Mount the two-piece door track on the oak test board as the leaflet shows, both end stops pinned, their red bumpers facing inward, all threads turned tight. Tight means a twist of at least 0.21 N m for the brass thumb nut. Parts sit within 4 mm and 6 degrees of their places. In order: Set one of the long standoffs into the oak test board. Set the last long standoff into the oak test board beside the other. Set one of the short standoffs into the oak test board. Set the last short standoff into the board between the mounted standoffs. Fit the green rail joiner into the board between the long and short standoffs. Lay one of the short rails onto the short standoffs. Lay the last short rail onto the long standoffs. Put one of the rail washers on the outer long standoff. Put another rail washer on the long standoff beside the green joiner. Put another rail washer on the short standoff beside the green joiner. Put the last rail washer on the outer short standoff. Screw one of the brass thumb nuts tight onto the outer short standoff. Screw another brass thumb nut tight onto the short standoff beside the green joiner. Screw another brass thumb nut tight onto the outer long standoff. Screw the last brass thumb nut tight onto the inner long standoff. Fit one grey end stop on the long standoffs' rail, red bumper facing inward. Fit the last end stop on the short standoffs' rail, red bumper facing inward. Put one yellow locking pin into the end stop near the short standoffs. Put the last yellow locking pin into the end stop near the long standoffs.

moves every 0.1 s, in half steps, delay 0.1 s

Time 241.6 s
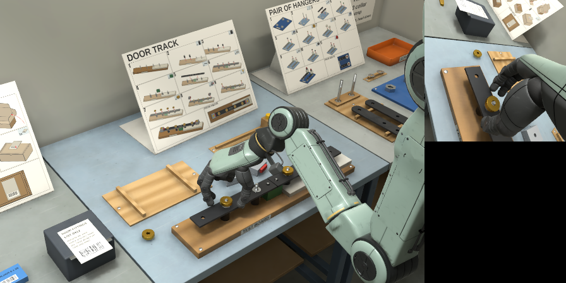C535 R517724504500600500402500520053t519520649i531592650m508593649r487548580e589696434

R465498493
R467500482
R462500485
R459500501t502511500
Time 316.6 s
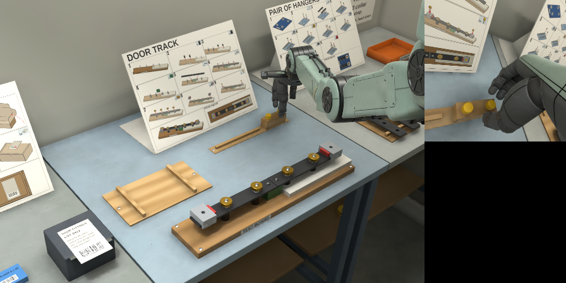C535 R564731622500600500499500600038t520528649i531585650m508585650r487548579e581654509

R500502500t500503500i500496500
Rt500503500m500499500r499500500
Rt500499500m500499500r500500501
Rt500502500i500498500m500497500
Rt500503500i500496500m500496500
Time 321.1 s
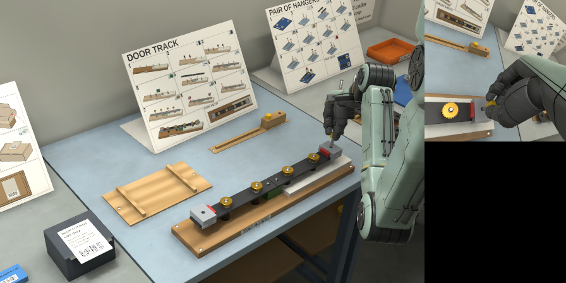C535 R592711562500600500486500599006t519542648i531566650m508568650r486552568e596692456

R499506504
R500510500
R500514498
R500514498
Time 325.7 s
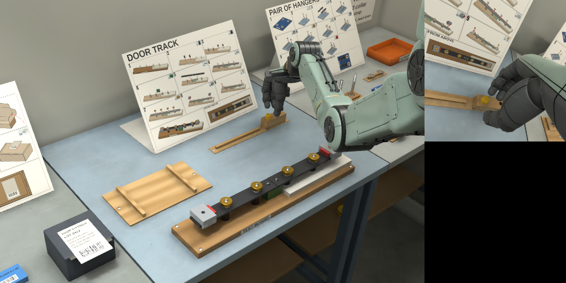C535 R555724613500600498473502596031t520531649i531581650m508581650r487548580e581664501

R492512513
R499504504502500500500
hold
hold
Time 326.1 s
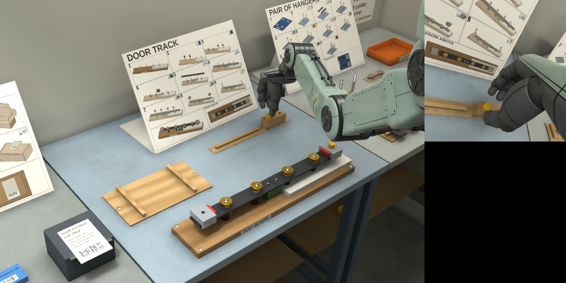C535 R554725615500600500473500596031t520531649i531581650m508581650r487548580e581662502

hold
R500500500
R500500500
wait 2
R500514500
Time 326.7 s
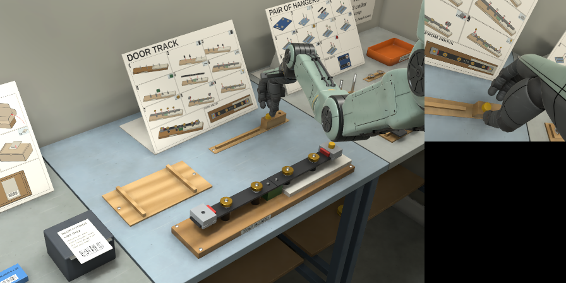C535 R554725615500600500473500596031t520531649i531581650m508581650r487548580e581662502

R500526500
R500526500
R500518500
R500510500
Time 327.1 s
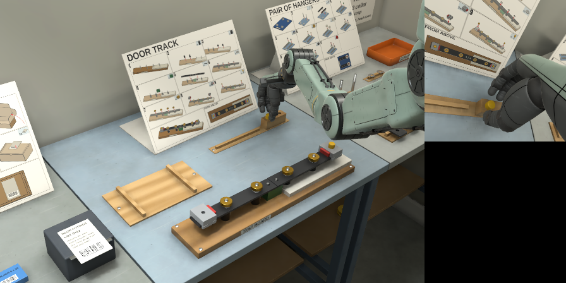C535 R554730615500600500473500596031t520531649i531581650m508581650r487548580e581662503

hold
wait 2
Rt500502500i500499500m500499500
Rt500506500i500495500m500495500
hold
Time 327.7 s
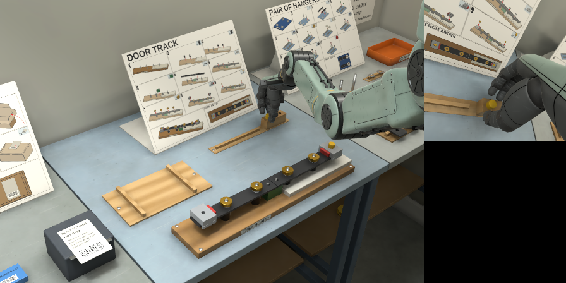C535 R554731615500600500473500596029t520532649i531580650m508581650r487548580e581661503

Rt500505500i500495500m500495500
Rt500505500i500495500m500495500
Rt500505500i500495500m500495500
Rt500505500i500495500m500495500
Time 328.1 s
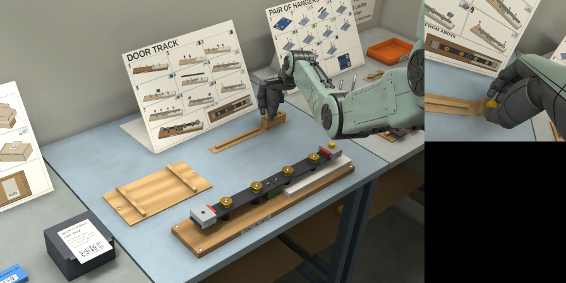C535 R554731615500600500473500596016t520539649i531574650m508574650r487548580e581662503

Rt500505500i500495500m500495500
Rt499500500i500495500m500495500
Rt500502499i499499500m500499500
Rt500509497i499497499m500497498r500500499
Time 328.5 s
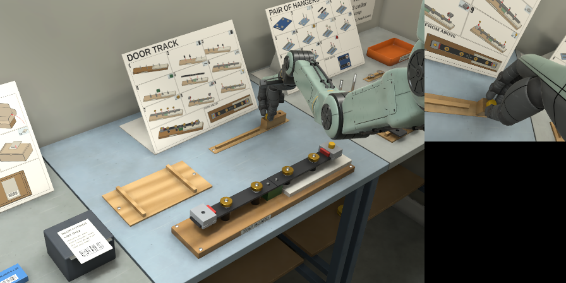C535 R554731615500600500473500596010t520540650i531569650m508570650r487548580e581661503

Rt502518495i498495498m500495497r500500496
R500498500t502521493i498492497m499492496
R500488500i498491496m499491496r500500496
R500476500i498490496m499490495r500500497
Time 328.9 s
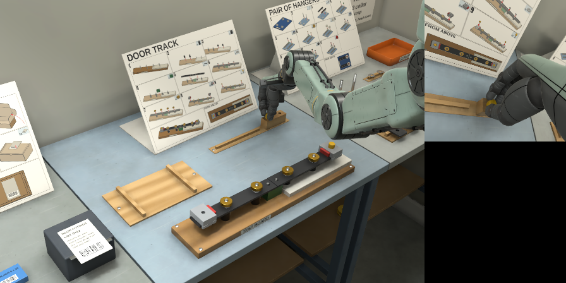C535 R554730615500600500473500596007t520544649i530569650m508570650r487548576e581662503

R500468500m500490496r500500497
R500466498r500500497
R498464491500498500500r500501497
R493464482
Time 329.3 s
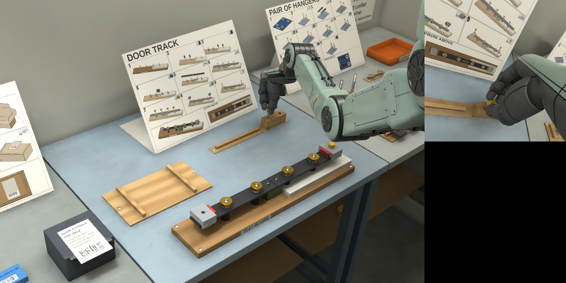C535 R554723614500600500473500596007t520544648i530569650m508570650r487549573e581663501

R483468460500496500500r500501497
R473474438500492500500
R466480421498490500500i499490497r500501497
R460486407498488500500
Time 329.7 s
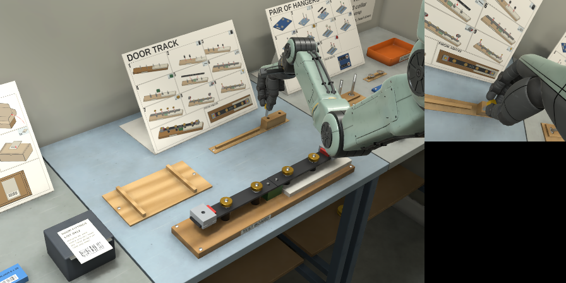C535 R550717604500600501469499595007t520544648i530569650m508570650r487550569e580673491

R458490399498486500500
R455492392498486500500r500501499
R454494388498486500500
R452494387498486500500
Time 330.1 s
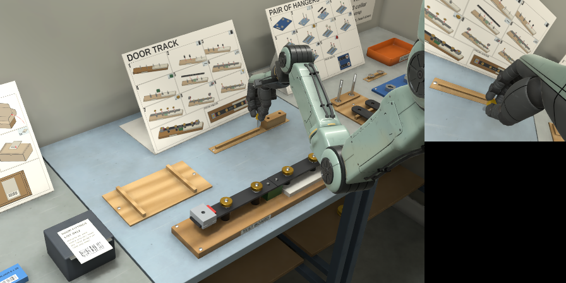C535 R541714581500600501460499591006t520544648i531568650m508570650r486551567e579684474

R452492387498486500500
R454494388498486502500
R454494388496484501500
R454494388496484499500
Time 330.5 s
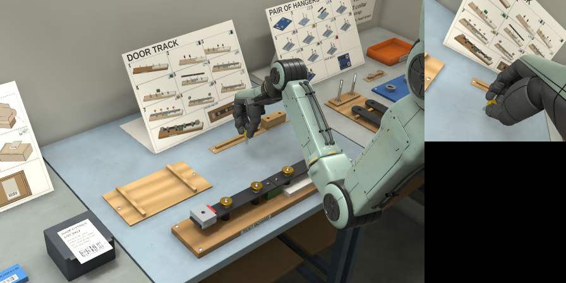C535 R531712557500600502450499587006t520544648i531568650m508570650r486551567e580691458

R452494387498486500500
R452494387498486500500
R452492387498486500500
R452492387498486502500
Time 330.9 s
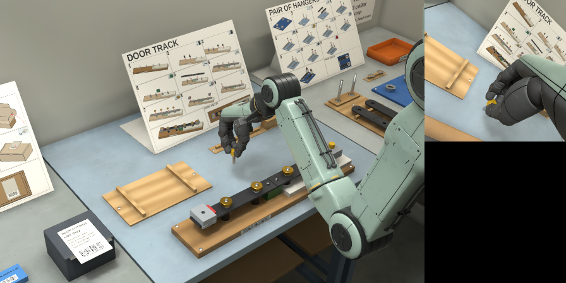C535 R521711532501600502441499581006t520544648i531568650m508570650r486551567e582694443

R452494387498484502500
R452496387498484500500
R455498392496486499500
R459502401498488500500
